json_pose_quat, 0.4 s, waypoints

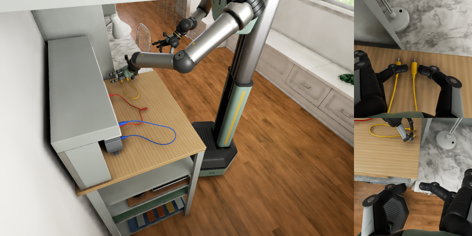R 410 -118 120, 63 20 -75, 45 -88 14, 24, tips 0 -22 129, 23 102 129, 0 20 130, -23 103 129. L 646 -22 22, 35 -55 -76, -91 -39 -15, 18, tips 0 19 129, 23 -98 133, 0 -17 131, -23 -98 133. Base. Camera 473 1108 783, -11 -69 -71, -99 11 5
{"right": {"position": [0.410, -0.118, 0.120], "rotation": [0.018, -0.904, -0.242, -0.351], "gripper": 0.024, "thumb": [0.000, -0.022, 0.129], "index": [0.023, 0.102, 0.129], "middle": [0.000, 0.020, 0.130], "ring": [-0.023, 0.103, 0.129]}, "left": {"position": [0.646, -0.022, 0.022], "rotation": [0.131, 0.768, -0.538, 0.323], "gripper": 0.018, "thumb": [0.000, 0.019, 0.129], "index": [0.023, -0.098, 0.133], "middle": [0.000, -0.017, 0.131], "ring": [-0.023, -0.098, 0.133]}, "base": [0.000, 0.000, 0.000]}

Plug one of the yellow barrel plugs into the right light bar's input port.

{"left": {"position": [0.646, -0.022, 0.004], "gripper": 0.019, "index": [0.023, -0.100, 0.132], "ring": [-0.023, -0.100, 0.132]}}
